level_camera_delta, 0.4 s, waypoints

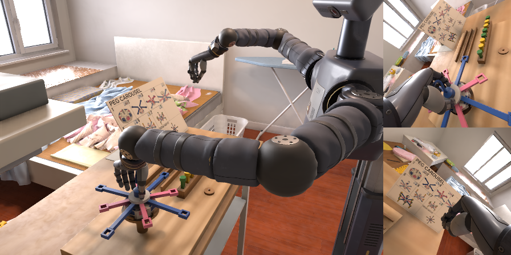R 15 338 1240, -13 99 4, -93 -14 35, 0, tips 14 39 123, 21 48 125, 4 50 125, -12 51 122, -28 53 109. L -142 483 659, 0 100 0, 37 -1 -93, 32, tips 16 -24 124, 22 -70 125, 4 -71 126, -13 -69 122, -28 -70 109. Base. Camera 1486, 0 41 91, 100 0 0

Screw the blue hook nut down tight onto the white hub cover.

R500501501t501504499i500502500m500500500r500501500l500500500 L500501501500434501502t500501500i499499500m500500500r500497500l500497500 B500500500
